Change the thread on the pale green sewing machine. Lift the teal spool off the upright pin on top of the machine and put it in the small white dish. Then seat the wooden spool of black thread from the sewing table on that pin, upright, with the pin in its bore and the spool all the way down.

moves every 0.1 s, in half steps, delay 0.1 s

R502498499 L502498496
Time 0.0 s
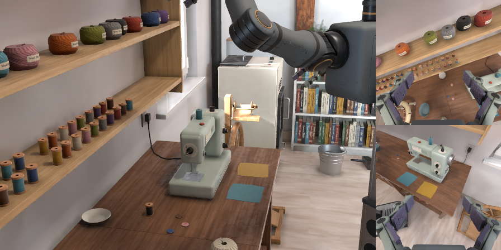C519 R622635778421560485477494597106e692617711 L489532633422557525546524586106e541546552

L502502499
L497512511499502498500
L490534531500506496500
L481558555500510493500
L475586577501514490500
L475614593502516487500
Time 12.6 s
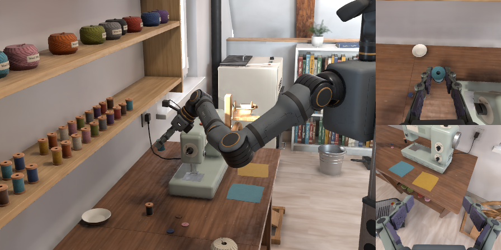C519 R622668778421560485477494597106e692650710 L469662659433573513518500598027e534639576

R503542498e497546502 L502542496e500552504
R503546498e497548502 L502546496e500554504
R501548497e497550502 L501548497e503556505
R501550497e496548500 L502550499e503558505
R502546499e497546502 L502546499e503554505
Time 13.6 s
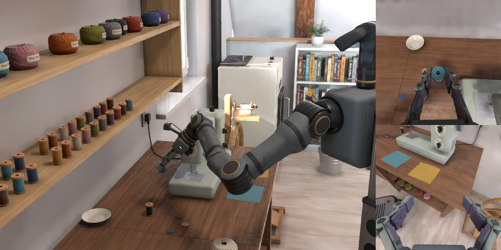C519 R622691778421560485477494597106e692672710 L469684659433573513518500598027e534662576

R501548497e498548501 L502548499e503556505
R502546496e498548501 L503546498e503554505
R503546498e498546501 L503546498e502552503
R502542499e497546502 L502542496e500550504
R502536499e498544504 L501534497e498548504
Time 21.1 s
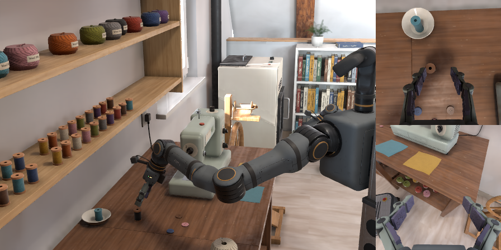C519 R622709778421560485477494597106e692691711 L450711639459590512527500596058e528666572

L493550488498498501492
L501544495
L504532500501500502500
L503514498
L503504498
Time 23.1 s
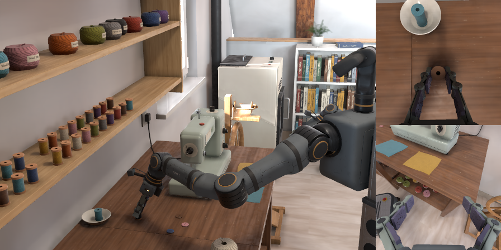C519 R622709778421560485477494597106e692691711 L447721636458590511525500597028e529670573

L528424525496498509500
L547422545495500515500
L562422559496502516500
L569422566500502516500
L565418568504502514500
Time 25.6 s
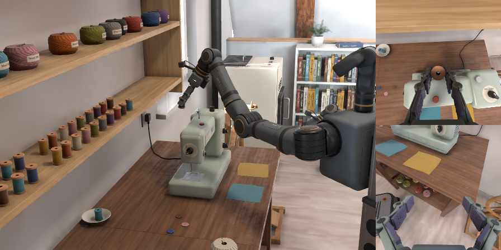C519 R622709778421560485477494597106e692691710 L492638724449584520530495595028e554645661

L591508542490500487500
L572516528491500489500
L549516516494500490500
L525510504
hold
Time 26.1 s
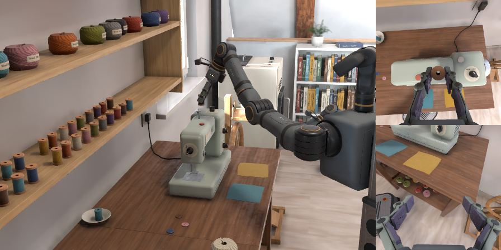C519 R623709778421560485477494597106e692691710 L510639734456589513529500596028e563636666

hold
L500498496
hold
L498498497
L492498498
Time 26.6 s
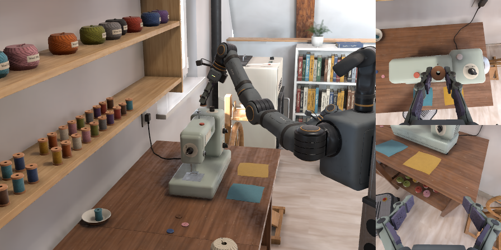C519 R623709778421560485477494597106e692691710 L512640734458590513530500596028e564636666

L484500500
L478500501
L475502501
L481506499
L490508499
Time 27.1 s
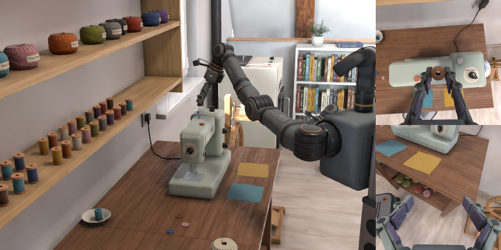C519 R623709778421560485477494597106e692691710 L508640735458590513529500596028e562631665

L498508497
L500504496
hold
hold
hold
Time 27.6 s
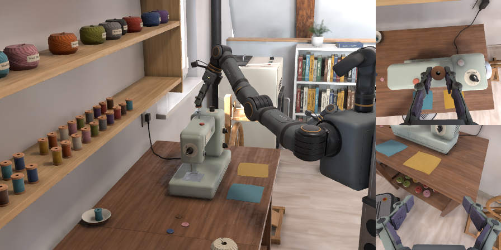C519 R623709778421560485477494597106e692691710 L507641736458590513530500596028e562632665

hold
L500500493
L499500491
hold
hold
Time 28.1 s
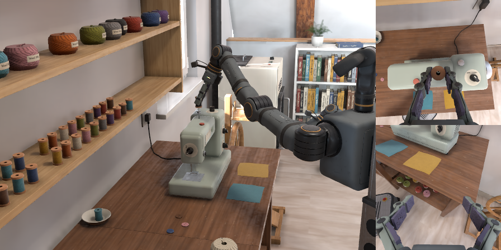C519 R623709778421560485477494597106e692691710 L507641735458590513530500595028e562633665

hold
hold
L501500495
L502502496
L502504496
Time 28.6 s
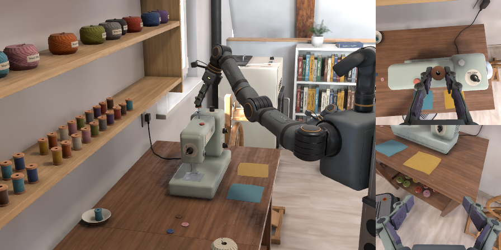C519 R623709778421560485477494597106e692691710 L507642735458590513530500596028e562633665

L502504496
L501506495
L500506496
L500506496
L500506496
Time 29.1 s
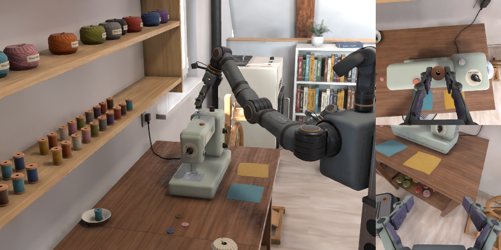C519 R623709778421560485477494597106e692691710 L507643735458590513530500596028e562635665

L501508495
L501510495
L501512495
L500510496
L500512496
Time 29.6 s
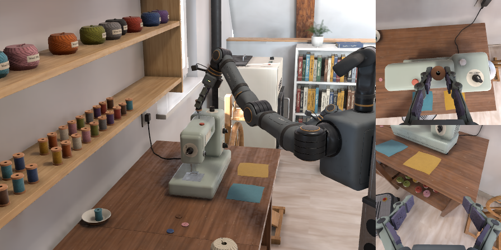C519 R623709778421560485477494597106e692691710 L507645735458590513530500596028e561637665

L501510497
L500512496
L500512496
L500512496
L500512496
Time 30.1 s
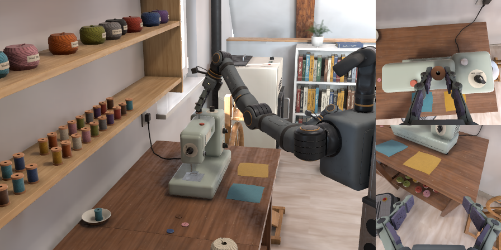C519 R623709778421560485477494597106e692691710 L507648735458590513530500596028e561641665

L502512496
L502512496
L502512496
L500510496
L500512496
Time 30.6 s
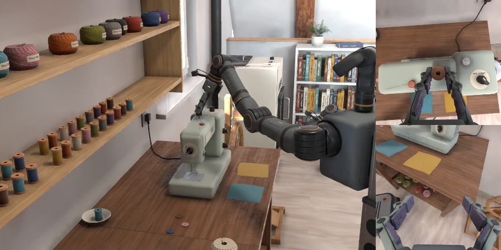C519 R623709778421560485477494597106e692691710 L507651735458590513530500596028e562644666

L500512496
L500512496
L500510496
L500512496
L500512496
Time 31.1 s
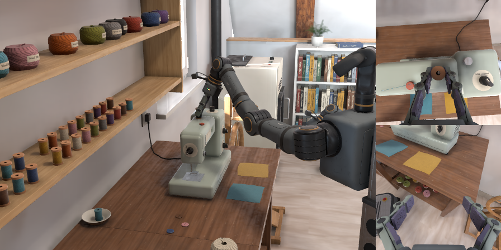C519 R623709778421560485477494597106e692691710 L507654735458590513530500596028e562647665

L501512497
L500498496
hold
hold
hold
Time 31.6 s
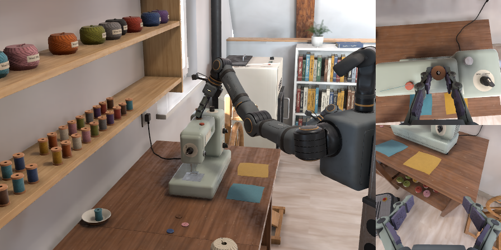C519 R623709778421560485477494597106e692691710 L507655735458590513530500596028e562647665

hold
hold
L501498497500500500530
hold
hold
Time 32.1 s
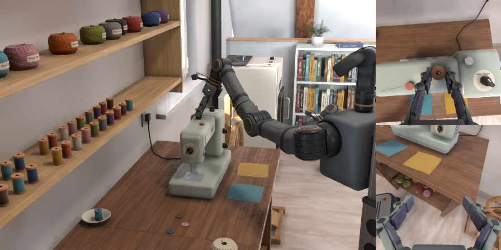C519 R623709778421560485477494597106e692691710 L507655735458590513530500596028e562647665

hold
hold
hold
L501496495
L506482494
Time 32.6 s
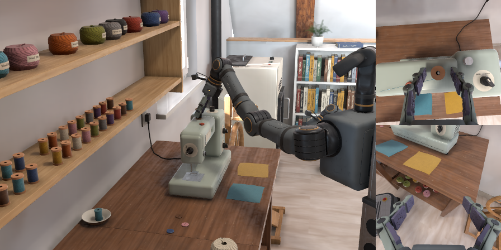C519 R623709778421560485477494597106e692691710 L507655735458590513530500596058e562647666

L511464491
L517436490
L523416489
L527406487
L527410487
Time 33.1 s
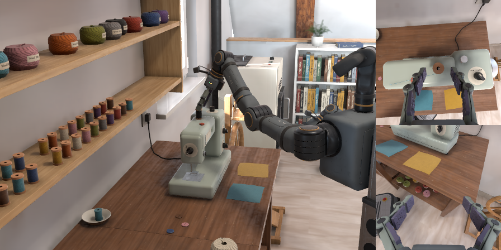C519 R622709778421560485477494597106e692691710 L510645734458590513530500596058e563640666

L521428488
L513450490
L508474493
hold
hold
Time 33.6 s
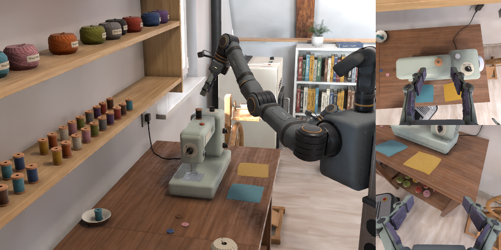C519 R623709778421560485477494597106e692691710 L514630733458590513530500596058e564627665

hold
hold
hold
hold
hold
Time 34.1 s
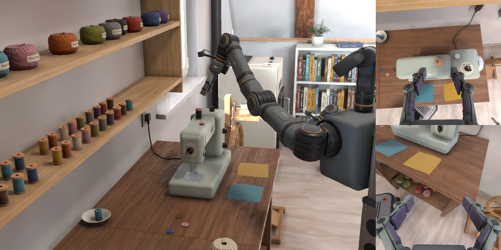C519 R623709778421560485477494597106e692691710 L514630733458590513530500596058e565627665

hold
hold
hold
hold
hold
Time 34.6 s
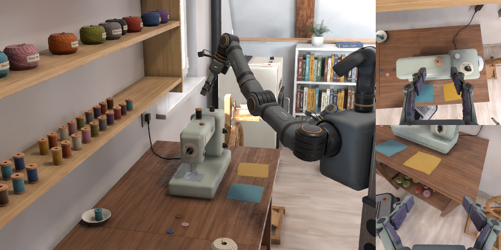C519 R623709778421560485477494597106e692691710 L514630733458590513530500596058e565627665

hold
hold
hold
hold
hold
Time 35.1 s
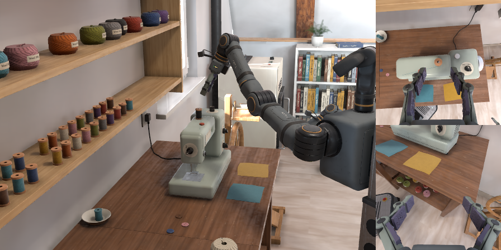C519 R623709778421560485477494597106e692691710 L514630733458590513530500596058e565627665

done
